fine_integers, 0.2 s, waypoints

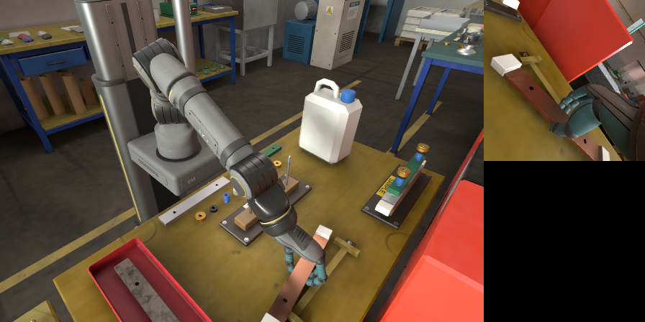R 621 -120 19, 4 -5 -100, 99 16 3, 25, tips 13 19 105, 20 57 106, 5 57 105. Base. Camera 745 -411 497, -56 58 -59, 72 69 0
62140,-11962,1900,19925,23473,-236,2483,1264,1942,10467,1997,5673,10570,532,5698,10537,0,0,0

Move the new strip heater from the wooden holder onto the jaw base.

62161,-11951,3247,19922,23471,-231,983,1462,4290,9670,1809,4369,10170,515,4597,10056,13,-2,-1
